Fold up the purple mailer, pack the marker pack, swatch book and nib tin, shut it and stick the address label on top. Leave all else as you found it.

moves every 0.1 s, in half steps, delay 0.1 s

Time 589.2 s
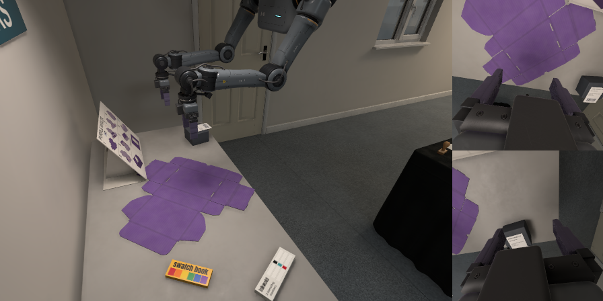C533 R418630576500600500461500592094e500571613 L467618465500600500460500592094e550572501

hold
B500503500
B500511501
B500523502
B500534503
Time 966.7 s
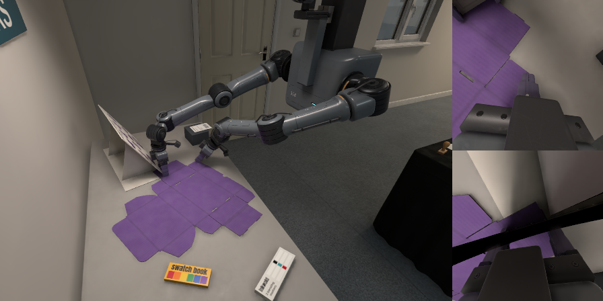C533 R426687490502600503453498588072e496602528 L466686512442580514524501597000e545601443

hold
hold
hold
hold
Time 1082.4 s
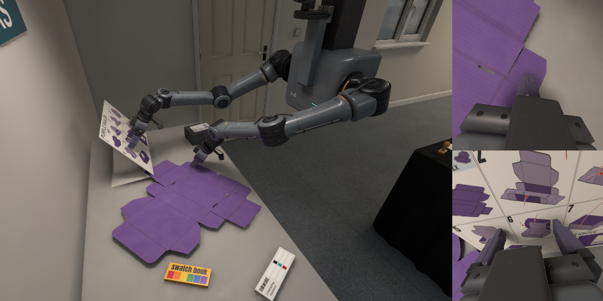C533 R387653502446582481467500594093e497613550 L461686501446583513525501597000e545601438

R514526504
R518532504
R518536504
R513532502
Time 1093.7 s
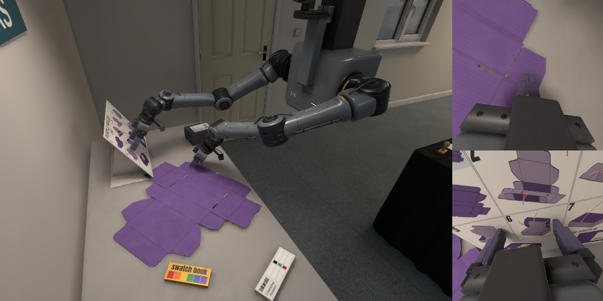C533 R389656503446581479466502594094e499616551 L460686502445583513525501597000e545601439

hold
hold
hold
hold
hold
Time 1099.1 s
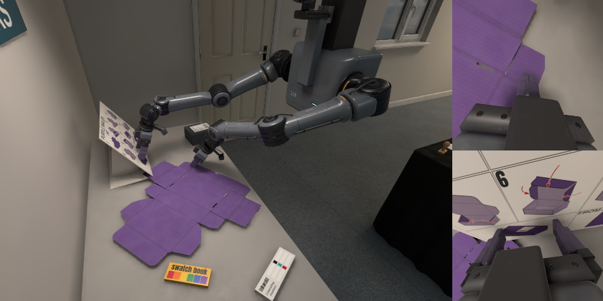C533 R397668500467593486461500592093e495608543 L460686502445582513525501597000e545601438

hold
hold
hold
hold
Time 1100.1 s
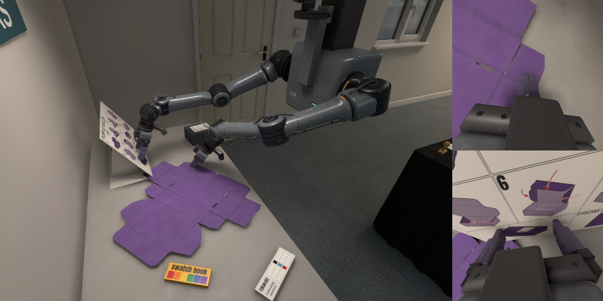C533 R397668500467593486461500592093e495608543 L460686502445583513525501597000e545601438

hold
hold
hold
hold
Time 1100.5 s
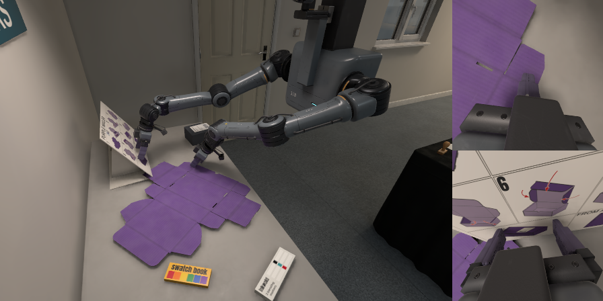C533 R397668500467593486462500592093e495608543 L461686502445583513525501597000e545601438

hold
hold
hold
hold
hold
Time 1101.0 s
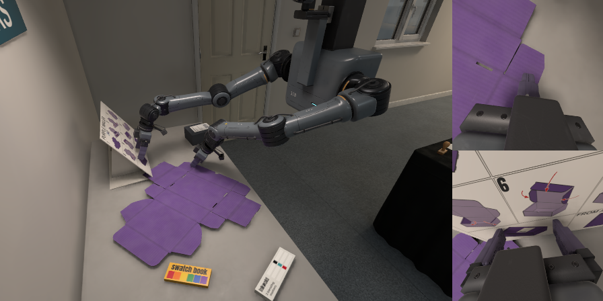C533 R396668500467593486462501592093e495608543 L461686502445583514525500597000e545601438

hold
hold
hold
hold
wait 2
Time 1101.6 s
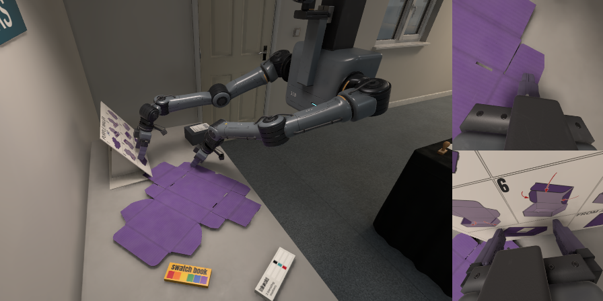C533 R396668500466593486462501592093e495608543 L461686502445583514525500597000e545601438

hold
hold
hold
hold
hold
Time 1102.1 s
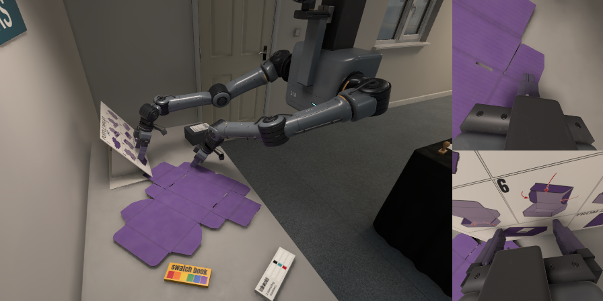C533 R396667500466593486462501592093e495608543 L461686502446583514525500597000e545601438

hold
hold
hold
hold
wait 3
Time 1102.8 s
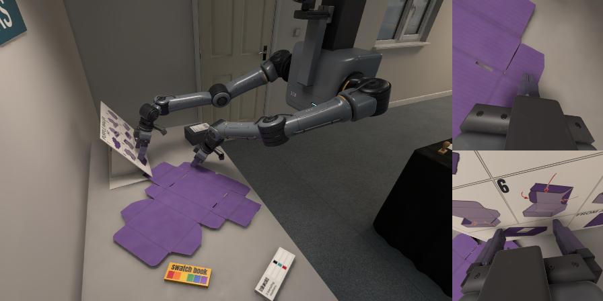C533 R396667500466593486462501592093e495608543 L461686502446583514525500597000e545601438

hold
hold
hold
hold
hold
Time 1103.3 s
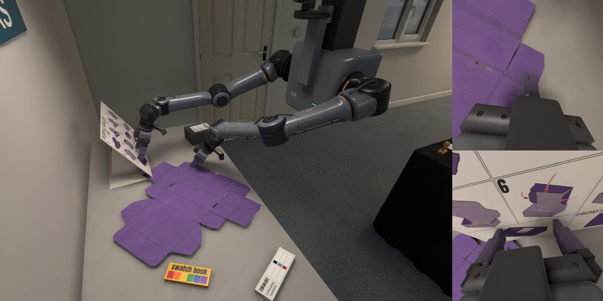C533 R396667500466593486462501592093e495608543 L461686502446583514525500597000e545601438

hold
hold
hold
hold
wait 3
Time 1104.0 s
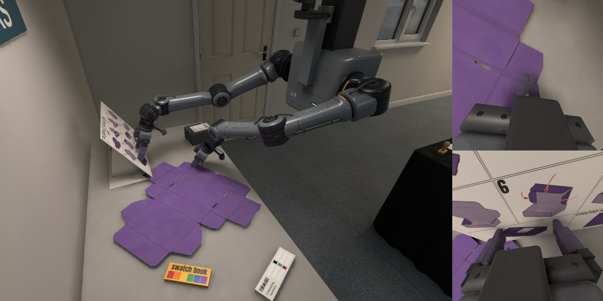C533 R396668500466593486462501593094e495608543 L462686503446583514525500597000e545601439

hold
hold
hold
hold
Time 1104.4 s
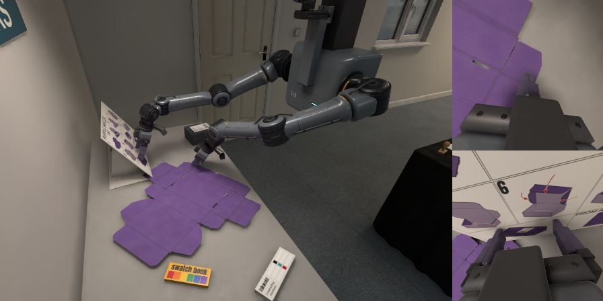C533 R396668500466593486462501593093e495608543 L462686503446583514526500597000e545601439

hold
hold
hold
hold
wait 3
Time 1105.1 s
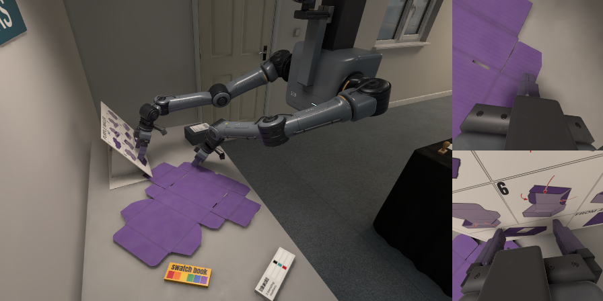C533 R396667500466593486463501593093e495608543 L462686503446583514526500597000e545601439

hold
hold
hold
hold
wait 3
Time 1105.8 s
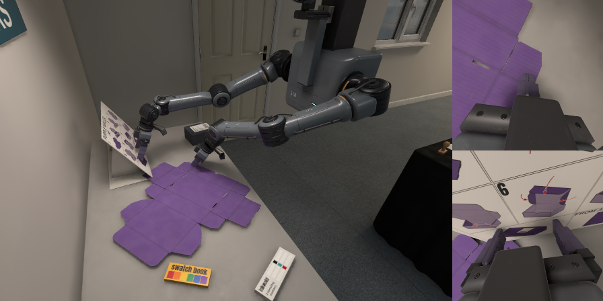C533 R396667500466593486463501593093e495608543 L462686503446583514526500597000e545601439

hold
hold
hold
hold
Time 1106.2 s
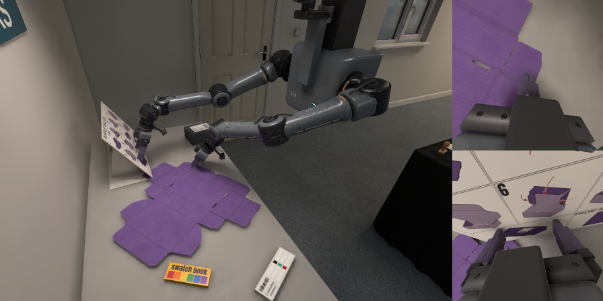C533 R396667500466593486463501593093e495608543 L462686503446583514526500597000e545601439

hold
hold
hold
hold
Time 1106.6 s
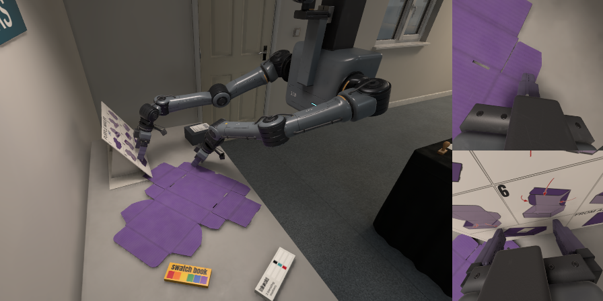C533 R396667500466593486463501593094e495608542 L462686503446583514526500597000e545601439

hold
hold
hold
hold
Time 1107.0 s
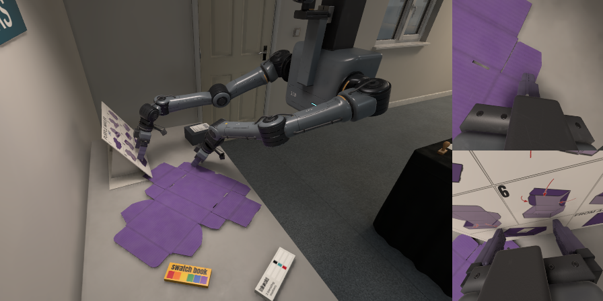C533 R396667500466593486463501593094e495608543 L462686503446583514526500597000e545601439

hold
hold
hold
hold
hold
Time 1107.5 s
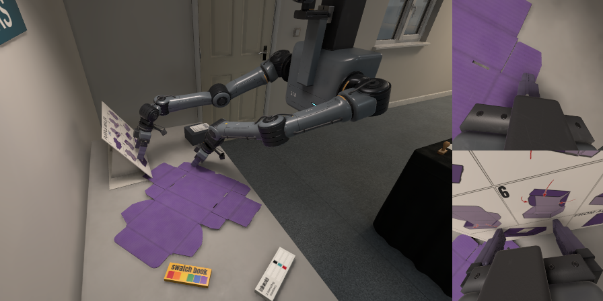C533 R396667500466593486463501593094e495608542 L462686503446583514526500597000e545601439

hold
hold
hold
hold
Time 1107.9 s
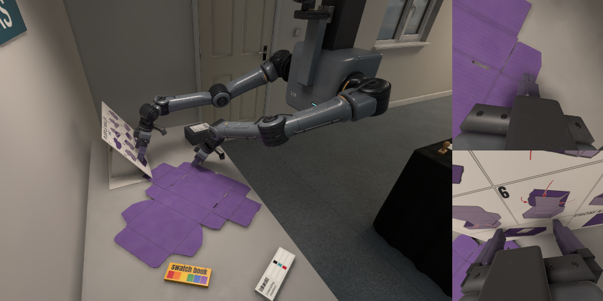C533 R396667500466593485463501593094e495608542 L462686503446583514526500597000e545601439

hold
hold
hold
hold
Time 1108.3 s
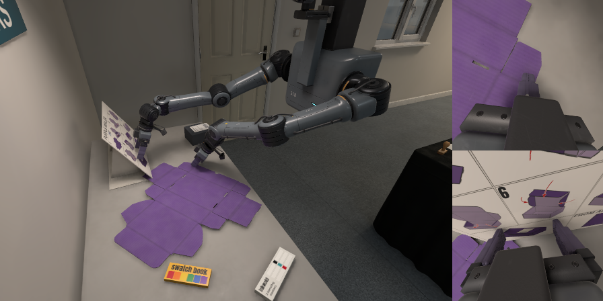C533 R396667500466593485463501593094e495608542 L462686503446583514526500597000e545601439

hold
hold
hold
hold
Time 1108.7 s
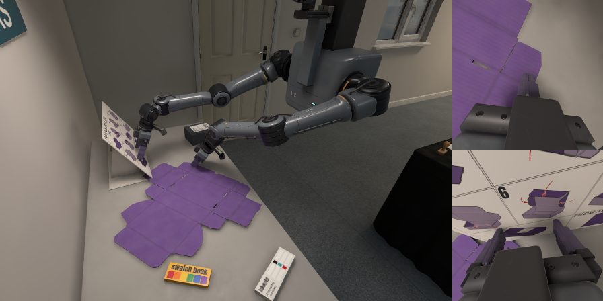C533 R396667500466593485463501593094e495608543 L462686503446583514526500597000e545601439

hold
hold
hold
hold
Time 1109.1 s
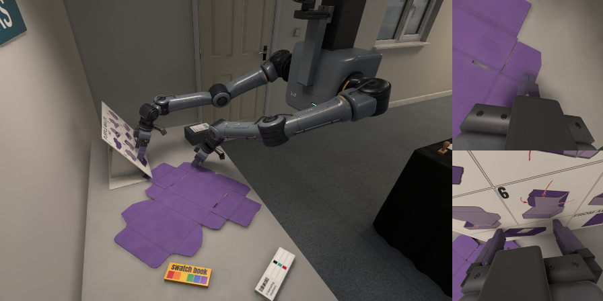C533 R396667500466593485463501593094e495608543 L462686503446583514526500597000e545601439

hold
hold
hold
hold
